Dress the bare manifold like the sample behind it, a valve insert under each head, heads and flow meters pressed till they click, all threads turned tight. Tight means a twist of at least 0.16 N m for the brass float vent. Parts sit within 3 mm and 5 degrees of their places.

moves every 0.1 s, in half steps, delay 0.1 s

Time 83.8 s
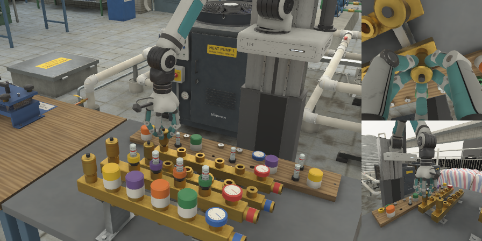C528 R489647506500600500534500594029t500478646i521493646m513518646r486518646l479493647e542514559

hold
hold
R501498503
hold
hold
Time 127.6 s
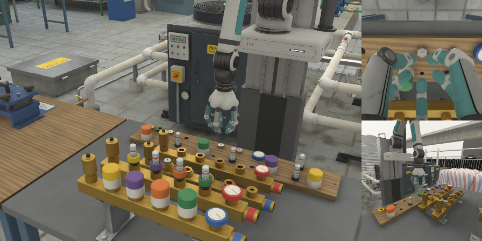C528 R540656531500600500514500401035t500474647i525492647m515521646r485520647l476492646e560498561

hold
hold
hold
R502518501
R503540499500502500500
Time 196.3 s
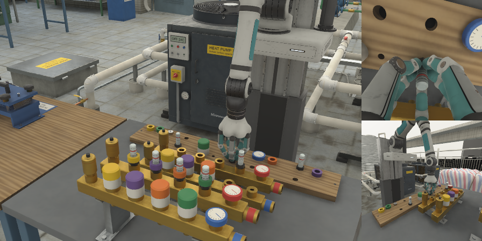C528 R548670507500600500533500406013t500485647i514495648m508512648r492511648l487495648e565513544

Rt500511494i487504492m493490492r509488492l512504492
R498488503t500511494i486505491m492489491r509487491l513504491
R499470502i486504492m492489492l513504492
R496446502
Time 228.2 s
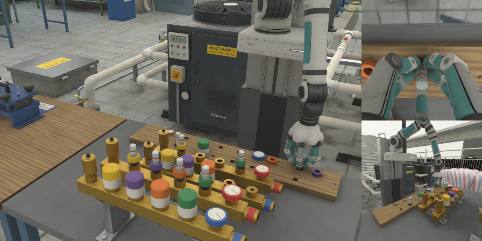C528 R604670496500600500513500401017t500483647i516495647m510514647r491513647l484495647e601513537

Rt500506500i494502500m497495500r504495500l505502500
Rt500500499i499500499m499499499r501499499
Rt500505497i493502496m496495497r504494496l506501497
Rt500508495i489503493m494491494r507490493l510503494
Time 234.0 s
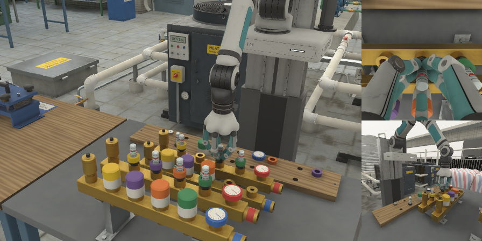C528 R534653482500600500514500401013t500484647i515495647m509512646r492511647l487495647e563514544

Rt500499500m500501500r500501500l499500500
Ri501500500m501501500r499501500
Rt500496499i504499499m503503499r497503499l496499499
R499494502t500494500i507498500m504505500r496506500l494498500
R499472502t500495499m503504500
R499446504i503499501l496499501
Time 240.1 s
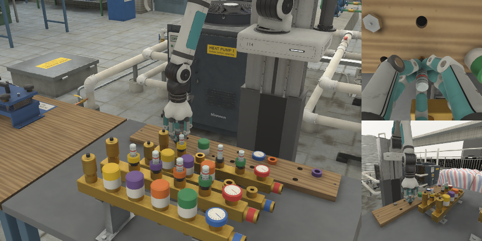C528 R501664533500600500513500401011t500487646i513495647m508511646r492510646l488496646e540510566

R514404469
R524410448
R534430426
R539450413
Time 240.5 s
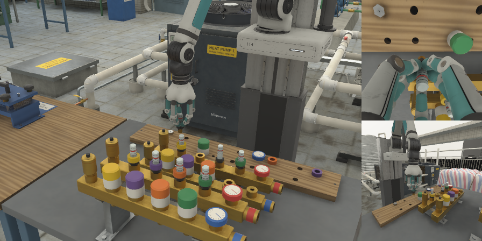C528 R504644524499600500513500401011t500487646i513496647m508511647r492510646l488496646e550499567

R541472402
R542488400
R542506405
R536516413
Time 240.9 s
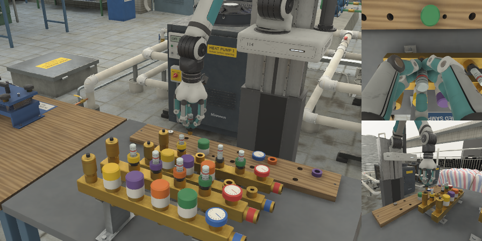C528 R513639503499600500513501401011t500487646i513496647m508511647r492510646l488496646e556503558

R527524436
R517526461498498499500
R507516486
R501504498
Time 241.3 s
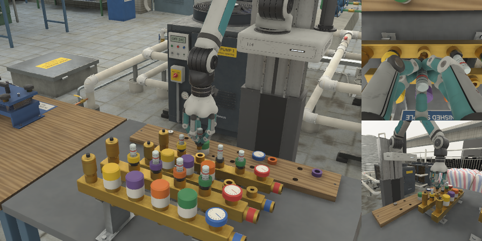C528 R519645490500600501513501401011t500487646i513496647m508511647r492510646l488496646e557509551

hold
hold
hold
hold
R498498503
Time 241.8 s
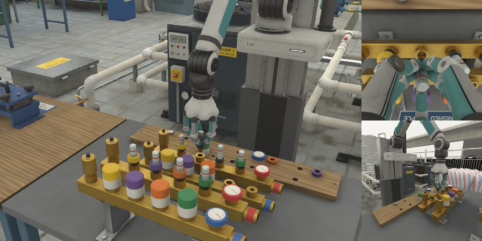C528 R519645490500600500513500401011t500487646i513496647m508511647r492510646l488496646e557509551

hold
hold
hold
R502506501
R502514501
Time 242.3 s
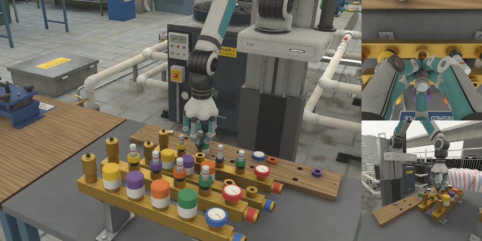C528 R519646490500600500513500401011t500487646i513496647m508511647r492510646l488496646e557510551

R502516501
R501514503
R501516503
R499516502
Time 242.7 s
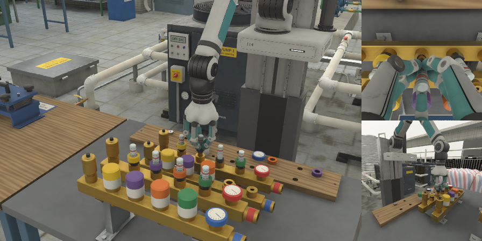C528 R519650490500600500513500401011t500487646i513496647m508511647r492510646l488496646e556512549

R499516502
R498516503
R499518504
R501522503
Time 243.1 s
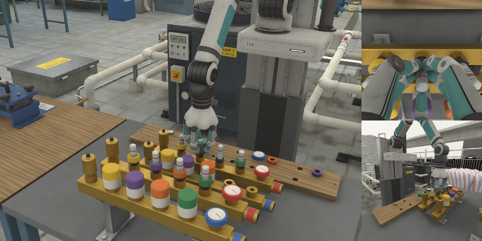C528 R519653490500600500513500401011t500487646i513496646m508511647r492510646l488496646e555514548

R501530503
R501538506
R499538504
R499536504
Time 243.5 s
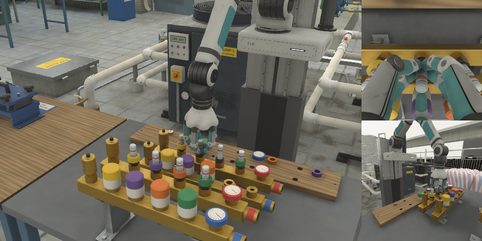C528 R519653490499600499513499401010t500486646i513495646m508510646r492510646l488495646e555515548

R499526504
R499516504
R501506503
R499498502
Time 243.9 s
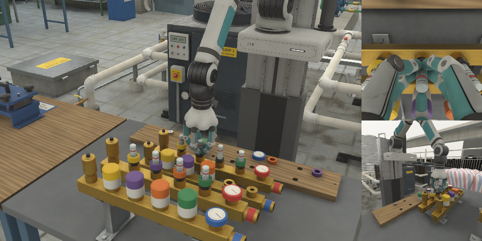C528 R519653490500600500513500401010t500486646i513495646m508511646r492510646l488495646e555515548

R499496502
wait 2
Rt500504498i494502497m496495497r504495497l506502497
Rt500499500i499500500m500499500r500499500l501500500
Ri501500500m500501500r500501500l499500500
Rm500501500r500501500
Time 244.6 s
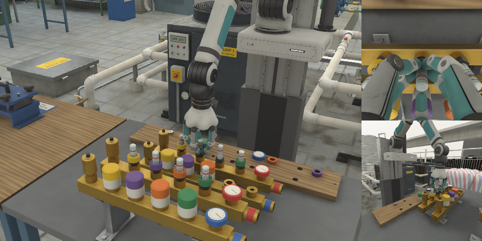C528 R519653490500600500513500401014t500484646i515494647m509512647r491511647l486495646e555514548

Rt500500499i501500499m500501499r500501499l499500499
Rt500499499m501501499r499501499l499500499
Rt500495500i505499500m503504500r497504500l495499500
R501494503t500491501i510498500m505508500r495508501l492498501
R501472503t500492501r495508501l491498501
R499448504i506498500
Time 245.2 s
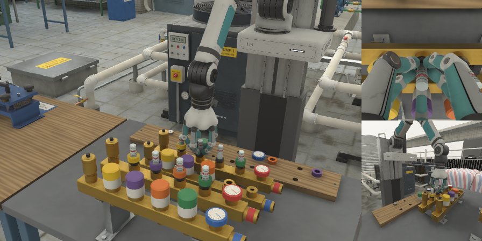C528 R519652490500600500513500401026t500478646i521493646m513517646r488516646l481494646e556513549

R498422506500498500500i502499500r498503500l496499500
R498406513500496500500
R491404530500494500500
R481416552501490498500
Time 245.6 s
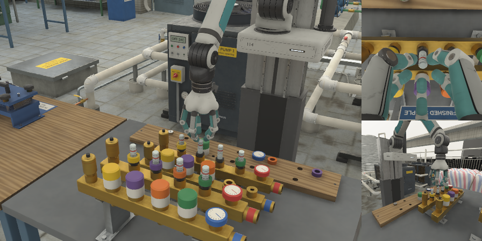C528 R518635491499600500515500401034t500475647i524492646m515520646r485520647l476492646e560501557

R471444577501490498500
R464476594500490500500
R462504600500490500500
R463520599500490500500
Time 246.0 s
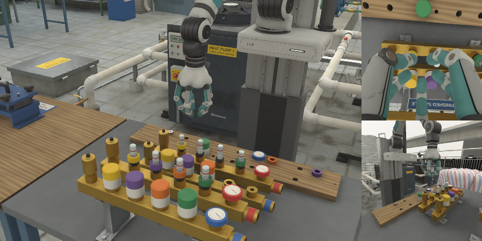C528 R512625508500600499523499403034t500475647i524492646m515520647r485520647l476492646e559493568

R464532597502490501500
R464540594502490501500
R466548591500490500500
R467552589500490500500
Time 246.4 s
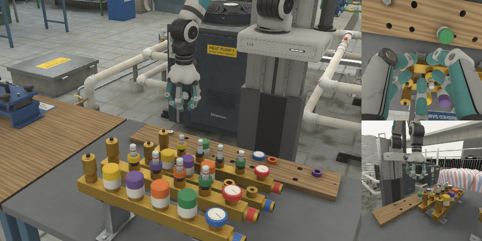C528 R504633529500600500530500405034t500475647i524492646m515520647r485520647l476492646e552493575

R468556588502488501500
R469558586502488501500
R471558577502490501500
R476558569502492501500
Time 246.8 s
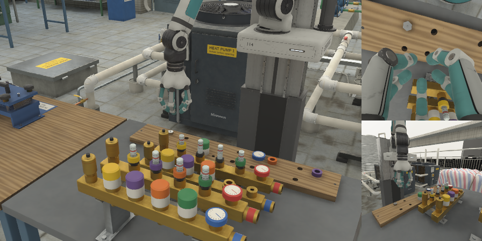C528 R497646547500600500538500408034t500475647i524492646m515520647r485520647l476492646e542498579

R483550552500492500500
R489538534499494502500
R494520515
hold
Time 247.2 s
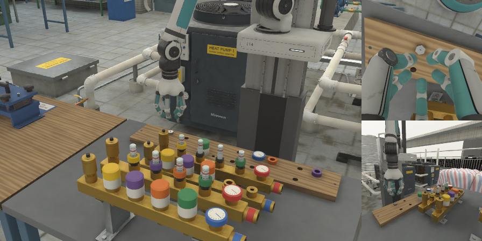C528 R493656557500600499543499410034t500475647i524492646m515520647r485520647l476492646e536503580

hold
hold
hold
R504498501
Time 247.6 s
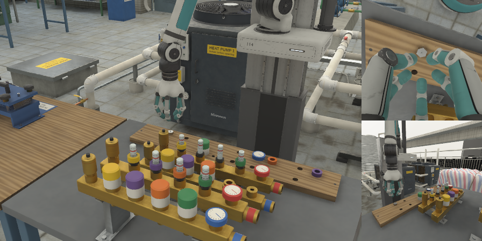C528 R493656557500600500543500410034t500475647i524492646m515520647r485520647l476492646e536503580

hold
hold
hold
R500520500
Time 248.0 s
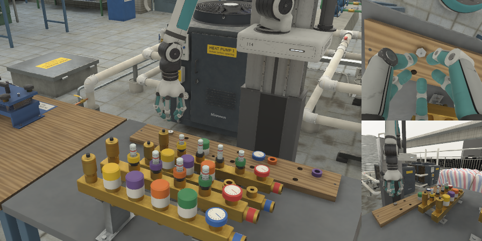C528 R493656556500600500543500410034t500475647i524492646m515520647r485520647l476492646e536503580

R497540501
R497550501
R499546502500500500500
R503544502
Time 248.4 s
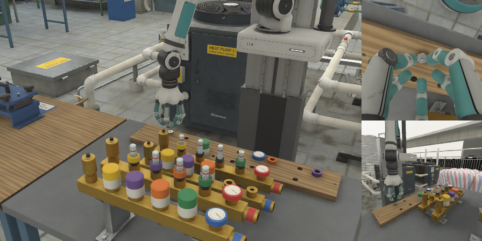C528 R493666556500600500543500410034t500475647i524492646m515520647r485520647l476492646e531511578

R502540501
R502532501
R502522501
hold
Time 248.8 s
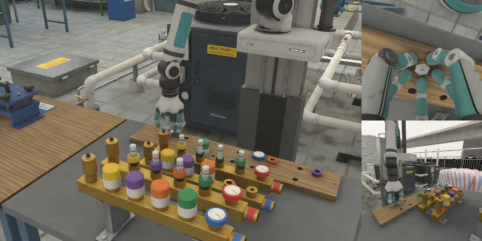C528 R493673556500600500543500410034t500475647i524492646m515520647r485520647l476492646e528516576

hold
Rt500499500
hold
Rt500501500i499501500m499499500r501499500l501500500
Rt500504500i496502500m497496500r503496500l504501500
hold
Rt500505500i496501500m497496500r503496500l504501500
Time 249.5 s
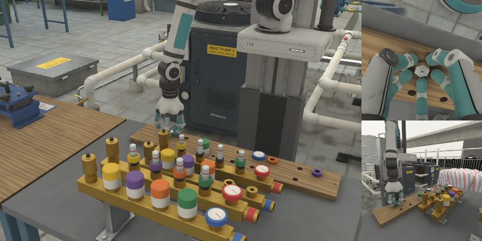C528 R493673556500600500543500410028t500478646i522493646m513518647r487518647l478493646e528516576

Rt500504500i496501500m497496500r503496500l504501500
Rt500504500i496501500m497496500r503496500l504501500
Rt500505500i496501500m497496500r503496500l504501500
Rt500499500i495501500m500500499r500499500l505502500
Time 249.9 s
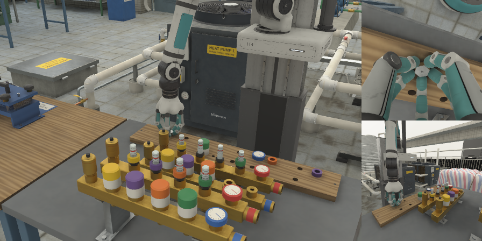C528 R493673556500600500543500410020t500482647i518494647m511514647r489515647l482494647e528516576

Rt500502499i498501499m498498499r502498499l501501499
Rt500505497i494502497m495494496r504494496l506502497
R502498501t500507497i493502496m494492496r506492495l507502496
R502480501
R502456501r505493496l507502496
R504428498
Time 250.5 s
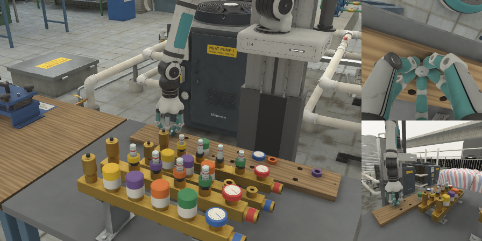C528 R493670556500600500543500410019t500482647i517494646m510514647r490514647l483494647e530513577

R507410490
R513400475
R520402460
R528412442
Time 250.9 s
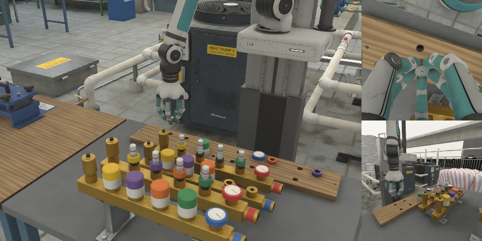C528 R495651552499600500543500410019t500482647i517494646m510514647r490514647l483494646e541499579

R533426428
R537442416
R541454409
R543466406
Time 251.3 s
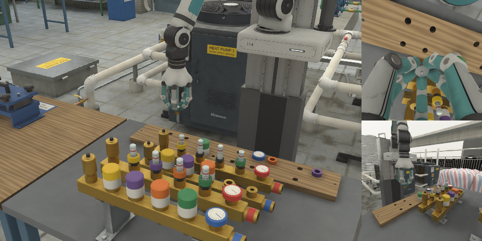C528 R502637536499600500543500410019t500482647i517494646m510514647r490514647l483494646e552493575

R545474404
R546484403
R544490402
R544496402
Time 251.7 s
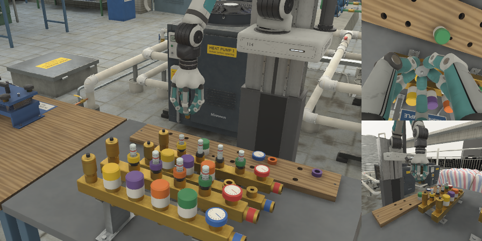C528 R512632514499600500543501410019t500482647i517494646m510514647r490514647l483494646e558495566

R545500400
R544506402
R544512402
R543516403
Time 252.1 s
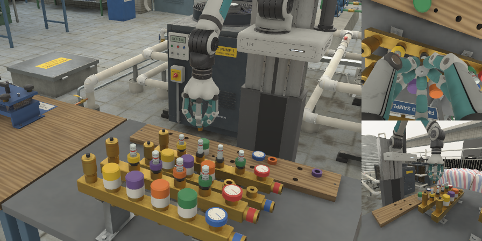C528 R521633492499600500543501410019t500482647i517494646m510514647r490514647l483494646e561502555

R543518403
R542522405
R542528408
R539534413
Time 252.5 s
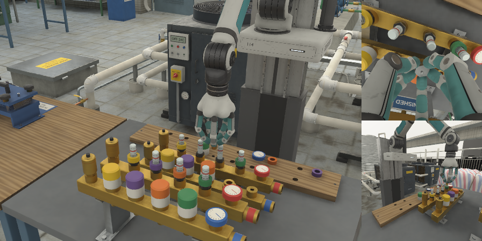C528 R531638470499600501543501410019t500482647i517494646m510514647r490514647l483494646e565515543

R535536422498500499500
R524536444
R516532467
R506518487
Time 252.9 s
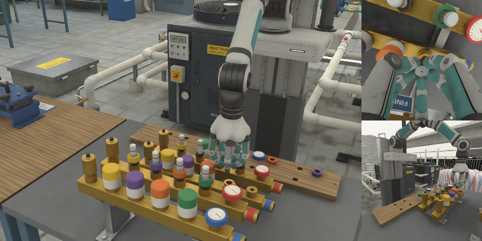C528 R538646455500600501543501410019t500482647i517494646m510514647r490514647l483494646e567528535

R501502498
hold
hold
Ri493503496r504493496l507501497
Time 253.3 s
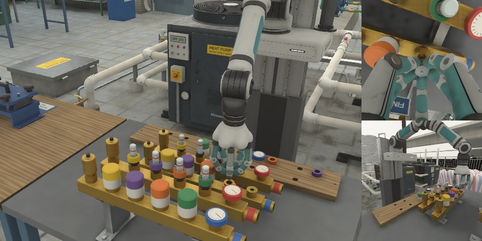C528 R538648454500600500543500410019t500482647i517494646m510514647r490514647l483494646e567529535

hold
R498498503
hold
hold
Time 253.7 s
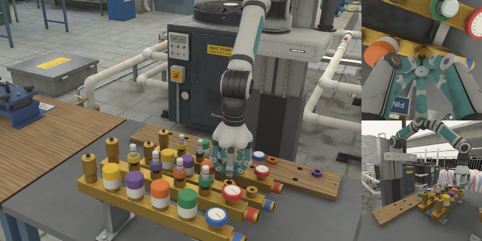C528 R538648454500600500543500410019t500482647i516495646m510514647r490513647l483494646e567529535

hold
R499506504t500512494i486505492m492487492r509487492l515504492
R499514504t500519489i477508484m486479484r515479484l524508484
R499518504t500523485i471509478m482474477r519475477l530509478
R501516503r518475478
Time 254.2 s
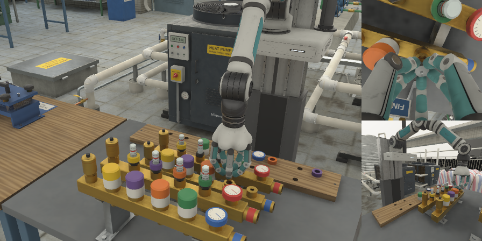C528 R538650454500600500543500410017t500483646i515495646m509513646r490513646l483495646e567530534

R499516504i473509479m483476478
R499514504t500520487i476508483m485478482r516478481l527506481
R499518504t500521487i475508482m484477481r517476480l529507480
R499526504t500522486i474509481m484476480r518475479l530507478
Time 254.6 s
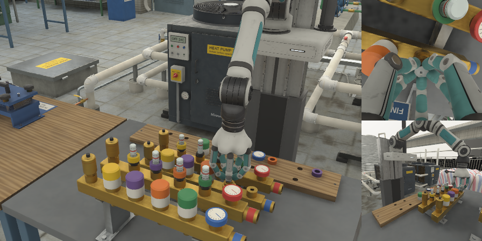C528 R538653454500600500543500410016t500483646i515495645m509512645r490513646l483495646e567532533

R499532504
R500540507i473509480m482476479r519475478l530509478
R500548507
R500550507
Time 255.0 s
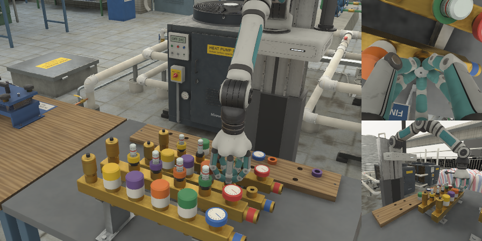C528 R538655454500600499543499410015t500483646i514495644m508512645r491513646l483496646e566535533

R499544509
hold
R497540508
R497538508
R497530508
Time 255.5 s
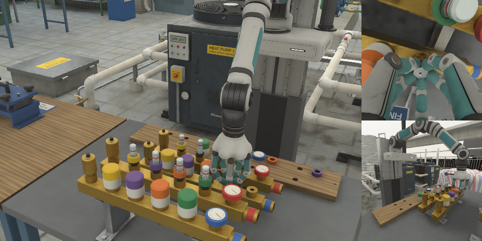C528 R538656454499600499543499410015t500483646i514494644m508511644r491512646l483498646e566535532

R497518508
R495508507
R495502507
R497500505
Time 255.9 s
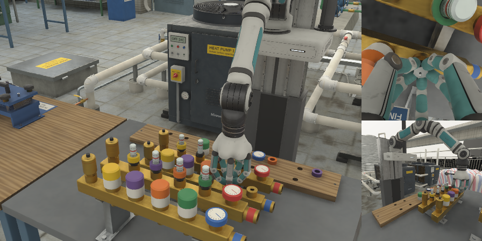C528 R538656454500600500543500410015t500483646i514494644m508511644r491513646l483498646e567534533

R497500505
hold
hold
R499496504
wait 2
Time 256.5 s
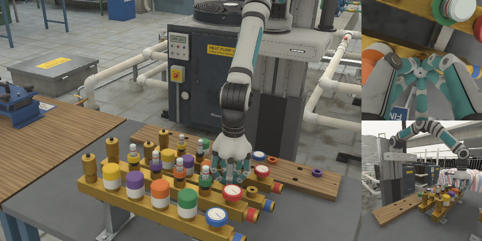C528 R538656454500600500543500410015t500483646i514494644m508511645r491513646l482498646e567534533

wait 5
R498498503t500516491i481507488m488483487r514481486l523504486
R497500505500498500500t500505498i494502497m496495497r504494497l507501497
Rt500499500i500500499m500501500r500501500l499500500
R497502505i500500499
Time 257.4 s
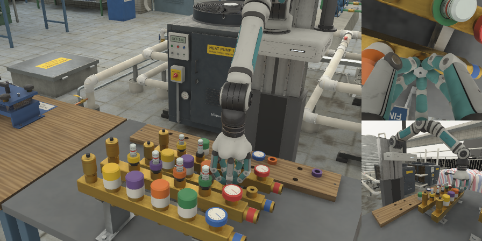C528 R538656454500600500543500410018t500482647i515494645m509512645r490514647l481498647e567534533

Rt500499499i500500499m500500499r500500499l500500499
Ri500500499m500500499r500500499l500499499
Rt500497499i502499500m502502499r498502499l497499499
R498496503t500492500i508497501m505507501r494507500l493496500
R499476504t500489501i514496502m509512502r491511500l490494501
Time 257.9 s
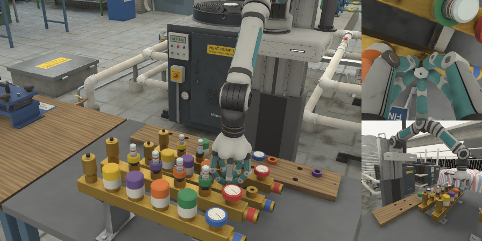C528 R538656454500600500543500410025t500478646i518493644m511516645r488517646l478497645e566534533

R501450506500502500500t500492501m508511502r493508501l492494501
R509426518500508500500i507499502m505506501r497504501l496496501
R518416534500514500500i502500501
R531428558500522500500
